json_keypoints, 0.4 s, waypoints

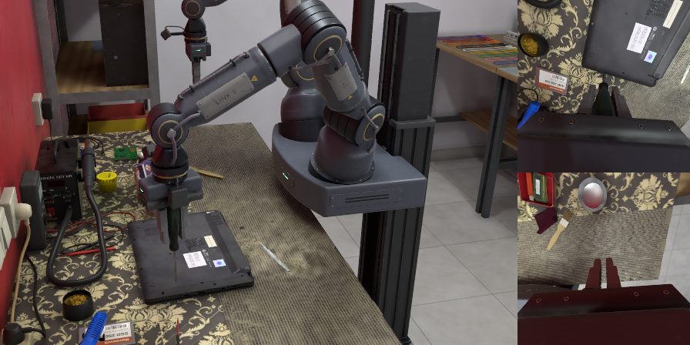R 341 -377 233, 0 0 -100, 0 -100 0, 8. L 502 401 150, 0 0 -100, -97 -26 0, 26. Base. Camera 588 1452 747, -22 -89 -41, -97 23 1
{"right": {"points": [341.4, -377.2, 353.0, 341.2, -363.1, 233.0, 341.3, -390.7, 233.0]}, "left": {"points": [501.5, 401.1, 270.2, 479.4, 395.4, 150.1, 524.0, 407.5, 150.2]}, "base": [0.0, 0.0, 0.000]}

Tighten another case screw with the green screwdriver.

{"right": {"points": [341.3, -377.4, 352.9, 341.2, -362.6, 232.9, 341.3, -391.4, 232.8]}, "left": {"points": [486.3, 400.8, 269.9, 482.1, 392.0, 149.9, 489.9, 410.4, 149.9]}, "base": [-0.1, 0.0, 0.000]}
